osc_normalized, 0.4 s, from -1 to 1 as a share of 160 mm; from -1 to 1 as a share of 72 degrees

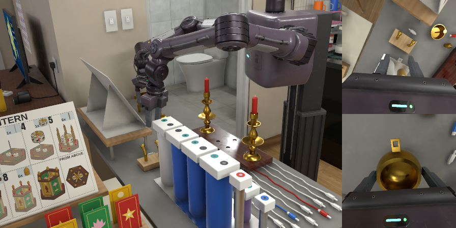R 547 -531 83, 0 0 -100, 64 77 0, 110. L 567 85 211, 12 -12 -98, -71 -71 0, 44. Base. Camera 665 1242 733, -13 -91 -39, -98 17 -5

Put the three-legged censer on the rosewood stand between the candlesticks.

[0.000, 0.001, -0.065, 0.000, 0.000, 0.000, -1.00, 0.000, 0.000, 0.000, 0.000, 0.000, 0.000, 0.20, 0.000, 0.000, 0.000]
